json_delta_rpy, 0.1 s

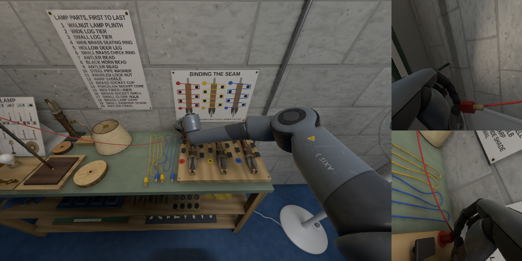R 711 67 788, 38 -20 -90, 66 75 11, 0, tips 15 38 107, 24 50 107, 6 44 69, -13 41 62. L 295 725 1566, 48 87 -12, -64 25 -73, 0, tips 18 -38 107, 24 -52 109, 6 -44 69, -13 -41 61. Base. Head 0 40. Camera 132 0 1286, 77 0 -64, 0 -100 0

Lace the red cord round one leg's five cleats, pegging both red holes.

{"right": {"position": {"x": -0.3, "y": 1.1, "z": -0.1}}}
